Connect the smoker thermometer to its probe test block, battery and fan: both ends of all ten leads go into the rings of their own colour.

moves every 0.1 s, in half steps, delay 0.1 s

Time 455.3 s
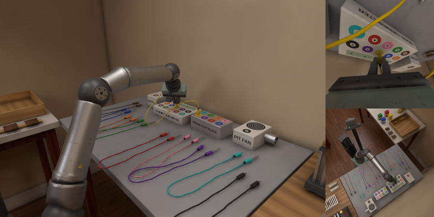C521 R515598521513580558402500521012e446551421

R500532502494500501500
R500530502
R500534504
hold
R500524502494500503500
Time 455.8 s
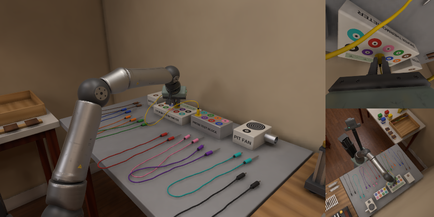C521 R515600521513580558402501521012e446551421

R498514502496500503500
R498504500498500502500
R498502500
hold
hold
R498502500500498502510
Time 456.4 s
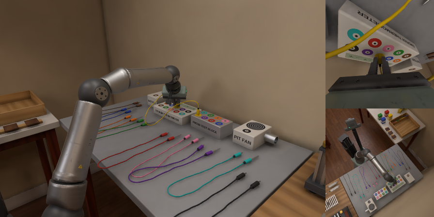C521 R515600521513581558402500521012e446552421

R498502500500498502507
hold
hold
R500492496
R499482492
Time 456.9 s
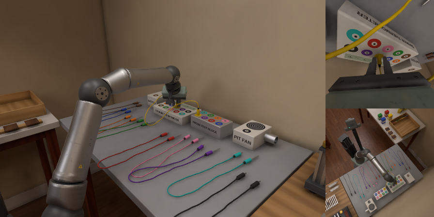C521 R515601521512581558402500521019e446552421

R497464479
R492444465
R489426446496490485503
R485418430493472463500
R474428414483460443507
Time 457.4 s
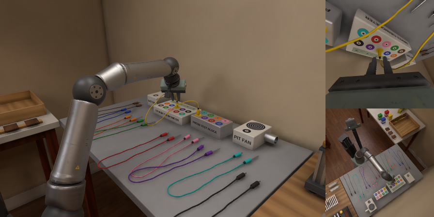C521 R514589513514581557402504518019e443547414

R466450399472460430500
R459470396463460425500
R456480398453454426500
R457490408446448433500
R462496419445440443500
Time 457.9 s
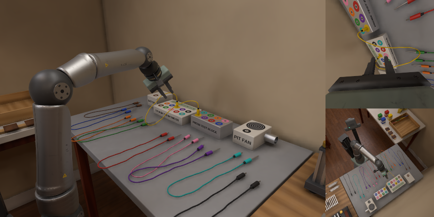C521 R504576487544578545425559471026e431536384

R465500427446430449500
R466504435449424453500e511504411
R467514437451422458500
R471526440453422458500
R476544451453424458500
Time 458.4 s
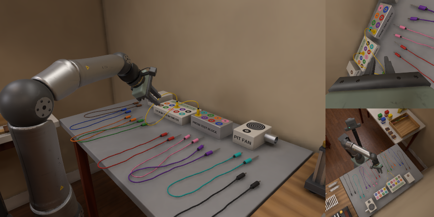C521 R494576467553574542497551414026e432537358

R484568468451428458500
R494582485457440460500
R500582496469460472500
R504568502482478484500
R505548505
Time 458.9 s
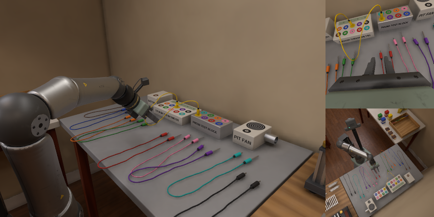C521 R491594460554572544559505420026e435539348

R504528502
R502512500
R500504500500500500500
R500500500
hold
